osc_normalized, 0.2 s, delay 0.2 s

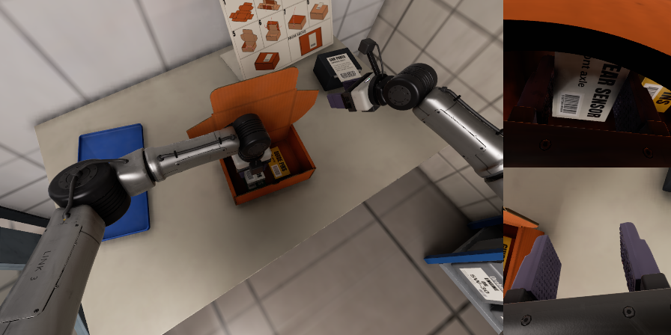R 629 -291 178, 57 42 -71, 60 -80 0, 56. L 499 -35 49, 0 0 -100, 25 -97 0, 53. Base. Head -6 66. Camera 219 -6 676, 41 -4 -91, -11 -99 0

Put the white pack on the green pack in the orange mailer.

[0.000, 0.000, 0.000, 0.000, 0.000, 0.000, -0.19, 0.000, 0.004, -0.008, 0.000, 0.000, 0.000, -0.49, 0.000, 0.000, 0.000, 0.000, 0.000]
